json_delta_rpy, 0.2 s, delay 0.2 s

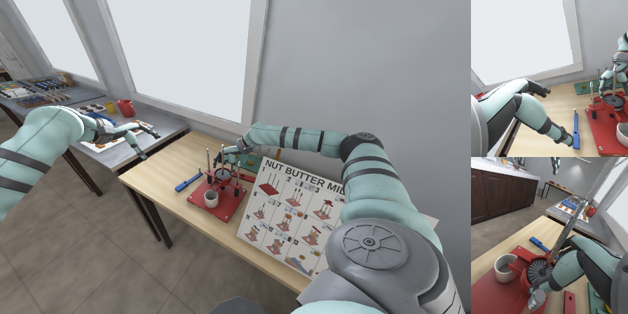R 512 -282 974, -18 36 -91, 89 46 1, 46, tips 13 0 105, 13 79 105, 5 37 62. L 603 -67 1108, -17 -48 -86, -79 59 -17, 81, tips 13 9 103, 20 -87 105, 5 -88 106. Base. Head -34 34. Camera 118 -51 1412, 63 -46 -63, -55 -83 5

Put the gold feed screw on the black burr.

{"right": {"position": {"x": -0.5, "y": -17.4, "z": 5.0}, "rotation": {"roll": -1.3, "pitch": -0.2, "yaw": -2.2}, "grip": 0.56}}
